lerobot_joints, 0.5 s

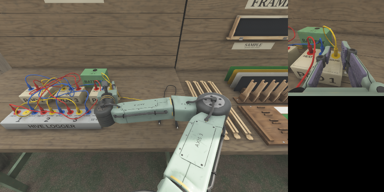R joints 42 95 -98 132 7 -78 -84, 793 183 103, 97 17 -18, 17 -98 1, 26. Torso joints 612. Base. Head 0 40. Camera 241 0 501, 77 0 -64, 0 -100 0
{"j1.pos": 41.8, "j2.pos": 94.7, "j3.pos": -97.9, "j4.pos": 131.6, "j5.pos": 7.1, "j6.pos": -78.3, "j7.pos": -83.6, "grip.pos": 22, "t1.pos": 612.0, "forward.pos": 0.0, "left.pos": 0.0, "turn_left.pos": 0.0, "pan.pos": 0.0, "tilt.pos": 40.1}

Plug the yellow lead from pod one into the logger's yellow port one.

{"j1.pos": 46.3, "j2.pos": 102.9, "j3.pos": -80.9, "j4.pos": 133.3, "j5.pos": 40.5, "j6.pos": -78.0, "j7.pos": -94.0, "grip.pos": 22, "t1.pos": 612.0, "forward.pos": -0.1, "left.pos": 0.1, "turn_left.pos": 0.0, "pan.pos": 0.0, "tilt.pos": 40.1}
